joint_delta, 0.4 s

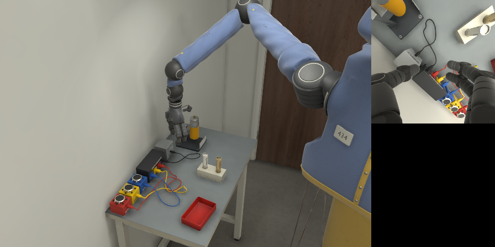R joints 60 117 -90 113 -59 2 10, 249 -830 169, 1 0 -100, 23 97 1, 61, tips 0 -43 168, 15 40 169, -15 41 169. Torso joints 829. Base. Camera 1133 431 1243, -50 -67 -54, -79 61 -2

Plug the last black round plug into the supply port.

R494492525503483499399499t500500500i500501500m500501500 B500500500
